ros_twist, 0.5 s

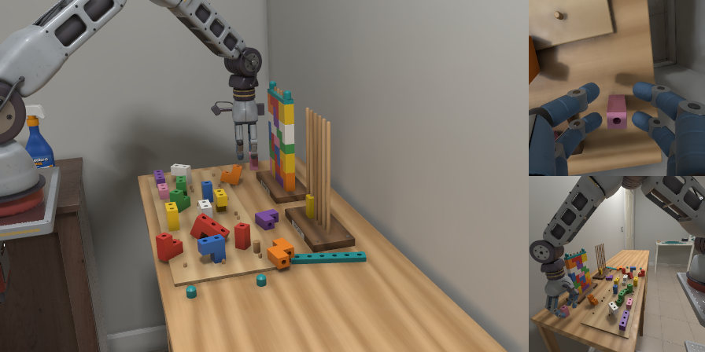R 849 267 892, -1 1 -100, 18 98 1, 34, tips 18 -25 146, 18 25 146, -18 25 146, -18 -25 146. Camera 498 -1220 1386, 24 91 -35, 96 -27 -4

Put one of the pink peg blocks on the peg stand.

twist: {linear: {x: 0.001, y: 0.001, z: -0.009}, angular: {x: 0.00, y: 0.00, z: 0.00}}
gripper: {position: 0.036}
thumb: {thumb_x: 0.000, thumb_y: 0.000, thumb_z: 0.000}
index: {index_x: 0.000, index_y: 0.000, index_z: 0.000}
middle: {middle_x: 0.000, middle_y: -0.010, middle_z: 0.000}
ring: {ring_x: 0.000, ring_y: 0.010, ring_z: 0.000}
